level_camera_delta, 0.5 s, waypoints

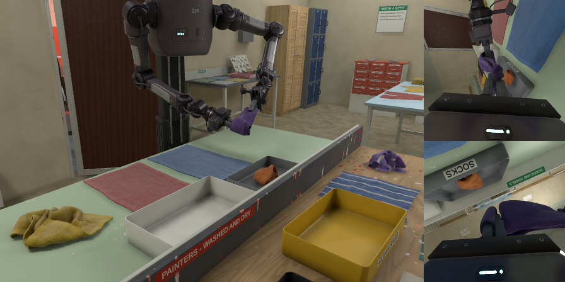R 114 370 1296, 84 27 -48, 55 -33 77, 4. L 176 328 1421, -38 41 -83, 19 91 37, 6. Base. Camera 562, 0 31 95, 100 0 0

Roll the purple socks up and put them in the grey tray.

R501500502508504495501 L500501499501499499498 B500500500
